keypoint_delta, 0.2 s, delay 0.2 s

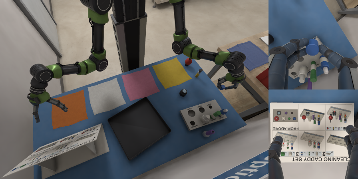R -476 681 214, 21 83 -51, 89 5 44, 126, tips 0 -75 146, 12 74 147, -12 74 147. L 565 757 413, 0 100 0, 91 0 -41, 18, tips 0 18 145, 12 -17 147, -12 -17 146. Base. Camera 1738, -2 88 47, 100 3 0

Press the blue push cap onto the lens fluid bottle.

R500500500 L503494418486500507515500497t500493498i500505499m500507498 B500500500
